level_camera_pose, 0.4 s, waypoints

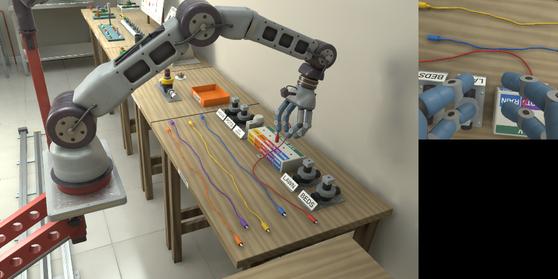R 264 563 1011, -26 95 -14, -51 -1 86, 27, tips 18 -22 147, 18 22 147, -18 22 147, -18 -22 147. Base. Camera 1602, 1 51 86, 100 -2 0
R566641503474595486449499586027t500500500i500500500m500500500r500500500 B500500500

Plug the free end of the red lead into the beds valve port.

R569641491473589463418499558027
